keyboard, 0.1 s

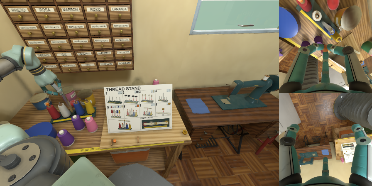R 456 132 -18, 0 100 0, -82 0 57, 142, tips 0 -82 147, 71 41 147, -71 41 147. L -468 432 515, 11 98 14, 6 -15 99, 11, tips 0 13 145, 11 -7 145, -13 -7 145. Base. Camera 1537, 0 65 76, 100 0 0

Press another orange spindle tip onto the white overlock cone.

L> a17 f6 w8 q1 x11
